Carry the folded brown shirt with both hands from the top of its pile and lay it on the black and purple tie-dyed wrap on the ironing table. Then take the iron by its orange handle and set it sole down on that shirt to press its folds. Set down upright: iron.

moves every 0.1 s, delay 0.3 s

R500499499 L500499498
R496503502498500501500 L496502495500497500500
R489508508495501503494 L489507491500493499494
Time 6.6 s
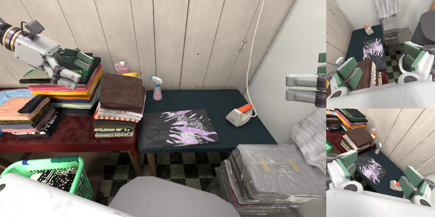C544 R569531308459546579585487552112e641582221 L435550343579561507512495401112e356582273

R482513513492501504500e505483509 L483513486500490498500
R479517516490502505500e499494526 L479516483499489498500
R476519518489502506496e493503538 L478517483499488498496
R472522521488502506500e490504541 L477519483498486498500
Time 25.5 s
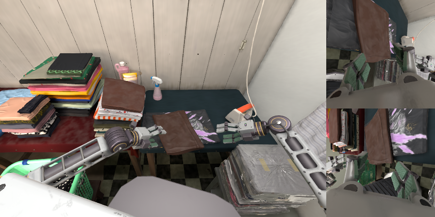C544 R575639347426562527558579479075e620612230 L490640342564562546550421536074e369609259

hold
L506506492500502500460
L514513485500504500460
L521520478500505500460
L526525474500506500460e514515495
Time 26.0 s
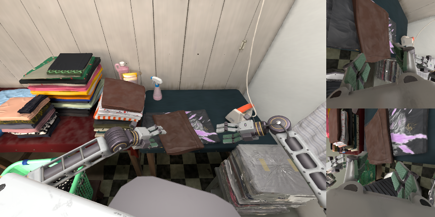C544 R575639347426562527558579479075e620612230 L490639342564562546550421536074e369609259

L528528471500507500461e515515496
L528528471500508500500e516515496
L526529474500507500500e516515496
L522528479500506500500e515512498
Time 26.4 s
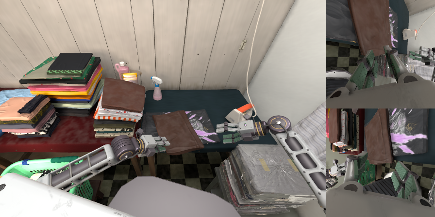C544 R575639347426562527558579479075e620612230 L500650332568562540553421531013e376615256

L513529490500504500500e511509502
L505528501e508506506
L500520512
R499498500 L498509518
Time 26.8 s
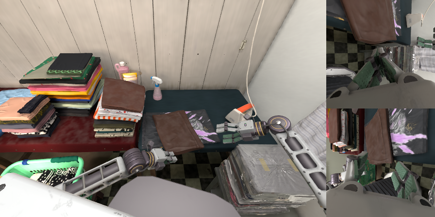C544 R575639347426562527558579479075e620612230 L510661323571562534556421526000e381620254

L497502521500499500500
L497499521
L497498521500498500500
L497498523
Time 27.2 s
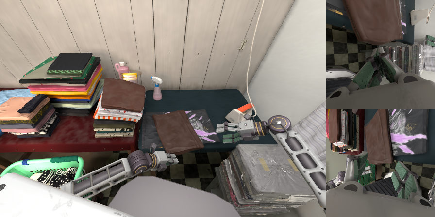C544 R575639347426562527558579479075e620612231 L511670328571562533556421526000e383621259

L497499521500499500500e503499515
L497498519500499500500e502498514
L498499511e502499508
Le502500503
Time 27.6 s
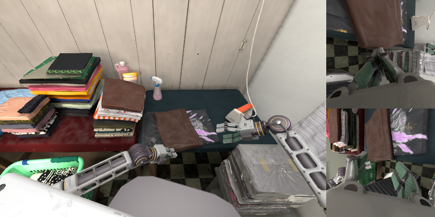C544 R575639347426562527558579479075e620612231 L511670336571562534556421527000e385622263

hold
hold
hold
hold
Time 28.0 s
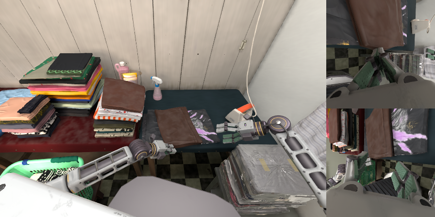C544 R575640347426562527558579479075e620612230 L510670341570562535555421528000e385621266

R507494505500504498497 L496492490
R516489511500508496495 L492485482501500500516
R524484517500510495500 L484478483
R529483521500513494496e504493509 L476473491500500500540e473479500
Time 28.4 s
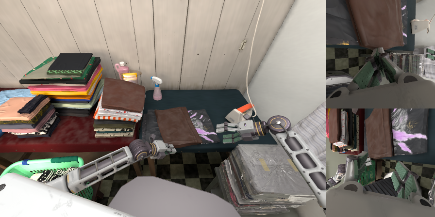C544 R575640348426562528558579478074e620612230 L510670340570562535555421528000e385621266

R533483525500515492500 L472471497500500499534e470472505
R535484526500516492500 L471470500500500499536e470469506
R536485527501516492497 L472470500e471466506
R536487527501516492495 L473471499500500500523
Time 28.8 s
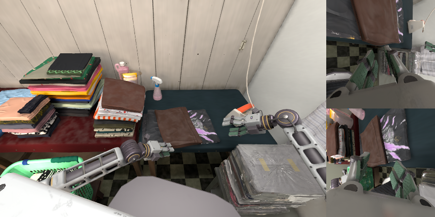C544 R588633357440569541560573466066e623608234 L500659335570561535555421527044e374613263

R536489526501516492500 L478476499
R537492526501516492500 L484482499
R537495527501517492500 L491490500
R536496527501517493497
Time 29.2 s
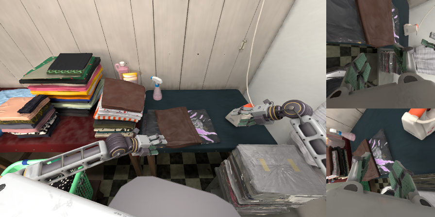C544 R602628367456573552558567454061e624605237 L490648335571561536555421528076e364601264

R536499527501517493500
R536502527501516493500
R533504524501515493500
R529505521501514494500
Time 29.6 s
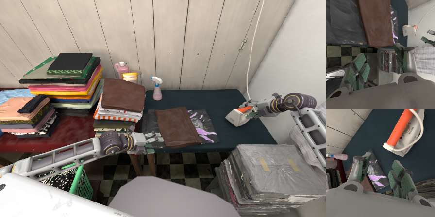C544 R618626379478576560552562441058e625601244 L487645336571561535555421528075e360594265

R522504516501511495500 L499498498
R515503511501507496500
R507501506501504498500
R502500501
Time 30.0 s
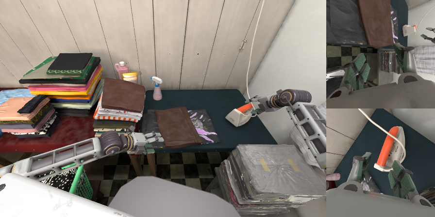C544 R632628389497577564544558431058e622599252 L487645335571561535555421528075e360594265

hold
hold
R500507505
R500516511
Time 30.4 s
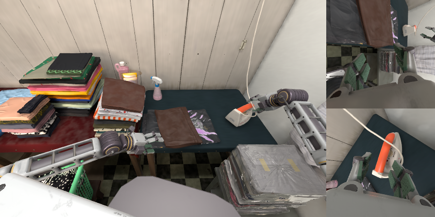C544 R635629392502577564542558430058e621598255 L487645335571561535555421528075e360594264

R499522515
R500523515
R500520515
R500517513
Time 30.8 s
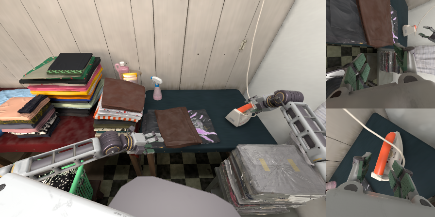C544 R635634395502577564542558430058e619598258 L487645335571561535555421528075e360594265

R500515511
R500513510
R499511509
R500509508500500499462
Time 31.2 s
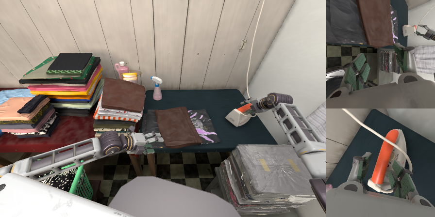C544 R635644403502577564542558430058e612597266 L487645335571561535555421528075e360594264

R501506503
R501502499
hold
hold
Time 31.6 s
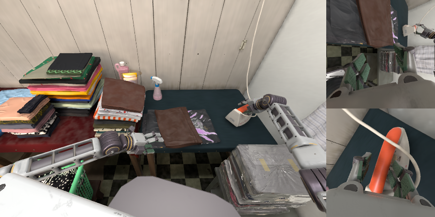C544 R636649406502577564542557430055e609596271 L487645335571561535555421528075e360594264

R499497499
hold
hold
R497488498
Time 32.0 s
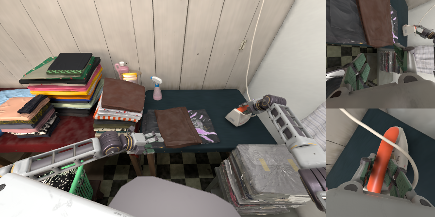C544 R636649406502577564542557430036e608596271 L487645335571561535555421528075e360594264

R495477498
R495465499
R495458498
R495461497
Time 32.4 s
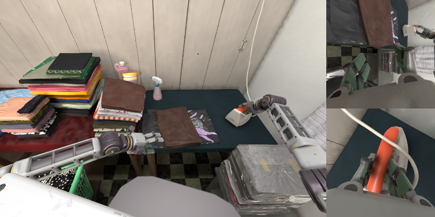C544 R635648405503577563542557429036e609596270 L486645335571561535555421528075e359594264

R495469498e500498502
R498482499e497500503
Re498499503
R500495499
